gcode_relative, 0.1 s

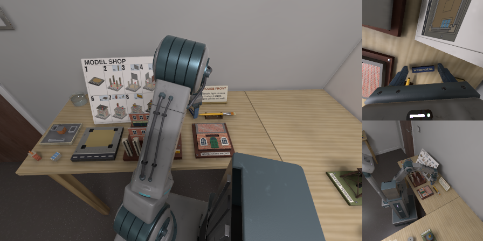R 35 -519 24, 0 0 -100, 61 -79 0, 78. Base. Head -76 46. Camera -57 72 570, 17 -67 -72, -97 -24 0

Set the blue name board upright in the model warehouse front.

G91 G1 X0.4 Y0.2 Z-0.4 A0.0 B0.0 C0.0 S80.1
